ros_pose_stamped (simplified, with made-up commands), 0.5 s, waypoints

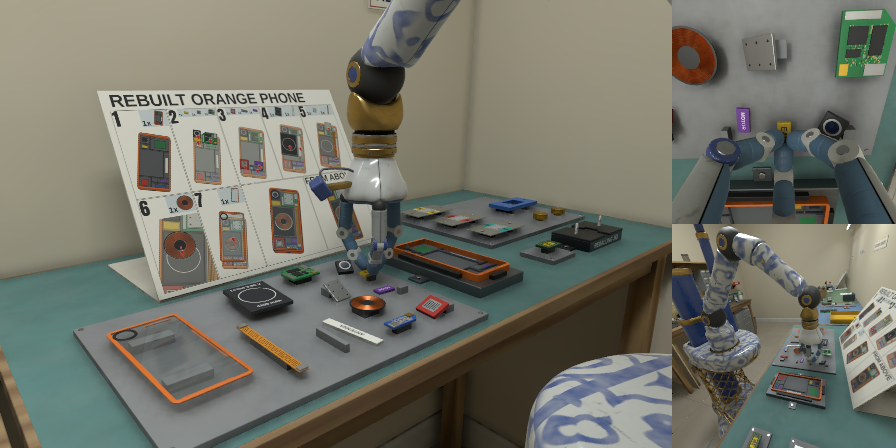R 533 86 27, 0 0 -100, 95 -30 0, 2, tips 0 -9 147, 7 7 146, -7 4 145. Camera -64 429 265, 87 -42 -26, -43 -90 0
pose: {position: {x: 0.5332, y: 0.0864, z: 0.0273}, orientation: {x: -0.807, y: -0.590, z: 0.001, w: 0.000}}
gripper: {position: 0.0023}
thumb: {thumb_x: 0.0000, thumb_y: -0.0090, thumb_z: 0.1467}
index: {index_x: 0.0075, index_y: 0.0074, index_z: 0.1465}
middle: {middle_x: -0.0070, middle_y: 0.0038, middle_z: 0.1454}

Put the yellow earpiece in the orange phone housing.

pose: {position: {x: 0.5358, y: 0.0798, z: 0.0430}, orientation: {x: -0.805, y: -0.594, z: -0.001, w: -0.006}}
gripper: {position: 0.0000}
thumb: {thumb_x: 0.0000, thumb_y: -0.0050, thumb_z: 0.1447}
index: {index_x: 0.0035, index_y: 0.0023, index_z: 0.1435}
middle: {middle_x: -0.0040, middle_y: 0.0027, middle_z: 0.1434}
